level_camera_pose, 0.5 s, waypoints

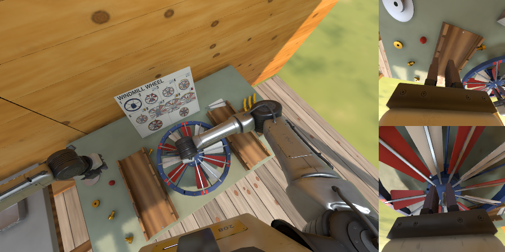R -14 685 108, -1 100 0, -24 -1 97, 18. L -391 606 39, 1 100 0, 79 -1 62, 18. Base. Head -15 69. Camera 801, 0 93 36, 100 0 0
R496671277499600500476499597018 L402652260501600500579499562018 B500500500 E500500

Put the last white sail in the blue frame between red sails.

R505664299497600496554505584018
